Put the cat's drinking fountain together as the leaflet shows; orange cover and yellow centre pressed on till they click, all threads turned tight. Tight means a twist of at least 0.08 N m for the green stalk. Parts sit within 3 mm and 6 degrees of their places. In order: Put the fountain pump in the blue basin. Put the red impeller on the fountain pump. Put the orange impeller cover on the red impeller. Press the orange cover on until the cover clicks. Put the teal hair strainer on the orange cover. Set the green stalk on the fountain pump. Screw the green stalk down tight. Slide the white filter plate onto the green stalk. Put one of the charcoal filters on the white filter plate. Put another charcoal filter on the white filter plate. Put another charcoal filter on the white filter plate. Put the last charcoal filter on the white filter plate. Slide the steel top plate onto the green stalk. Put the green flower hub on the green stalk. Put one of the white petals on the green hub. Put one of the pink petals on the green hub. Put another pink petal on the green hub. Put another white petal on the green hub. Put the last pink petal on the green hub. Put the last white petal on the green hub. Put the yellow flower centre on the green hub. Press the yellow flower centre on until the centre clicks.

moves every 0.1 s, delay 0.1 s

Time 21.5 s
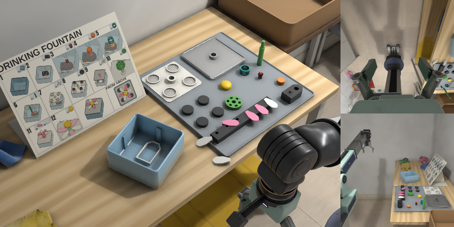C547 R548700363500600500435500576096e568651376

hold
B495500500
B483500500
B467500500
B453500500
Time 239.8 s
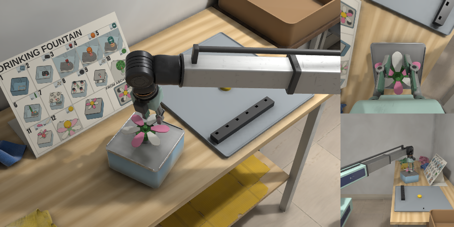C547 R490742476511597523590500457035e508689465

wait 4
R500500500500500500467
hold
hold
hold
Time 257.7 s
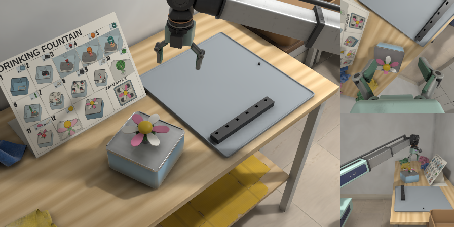C547 R508709495500600499597500477096e533658494

hold
hold
R500500500
hold
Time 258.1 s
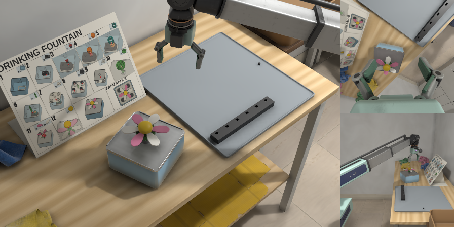C547 R508709495500600500597500477096e532658494

hold
hold
hold
hold
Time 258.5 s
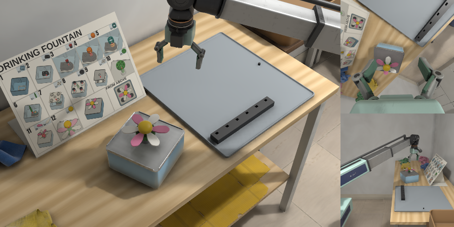C547 R508709495500600500597500477096e532658494

done
